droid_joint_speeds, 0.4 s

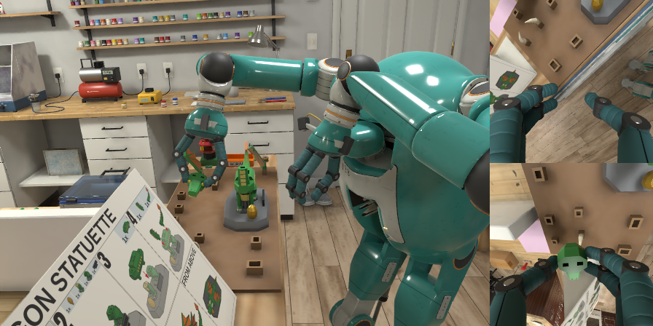R joints 99 56 -66 105 -97 79 102, 530 -76 1049, 36 20 -91, -82 52 -21, 30, tips 0 -23 145, 12 25 146, -12 24 146. L joints 85 57 -45 138 -98 100 -74, 372 103 1041, 35 -14 -93, -92 -21 -32, 36, tips 0 27 145, 12 -26 147, -12 -26 147. Torso joints 465. Base. Camera 776 667 1372, -41 -84 -36, -89 45 -5

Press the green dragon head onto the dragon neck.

[0.04, 0.43, 0.24, 0.62, 0.38, 0.06, 0.26, 0.88, 0.000, 0.000, 0.000, 0.000, 0.000, 0.000, 0.000, 0.000, 0.000, -0.01, 0.00, -0.01, 0.00, -0.01, -0.01, 0.00, 0.72, 0.000, 0.000, 0.000, 0.000, 0.000, 0.000, 0.000, 0.000, 0.000, 0.002, 0.000, 0.000, 0.000]
